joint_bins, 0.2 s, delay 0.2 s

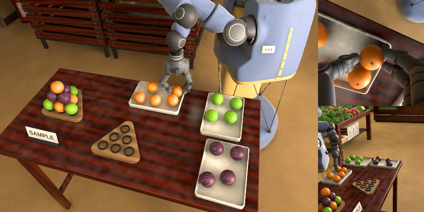R joints 31 131 -21 135 -73 35 37, 346 -589 50, 1 0 -100, 10 100 1, 45, tips 0 -34 176, 15 34 178, -15 34 178. Torso joints 338. Base. Camera 1162 -739 833, -68 5 -73, 13 99 -6

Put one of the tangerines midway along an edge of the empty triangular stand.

126 134 135 121 125 137 122 50 128 128 128 128 128 128 128 128 128 128 128 128 128
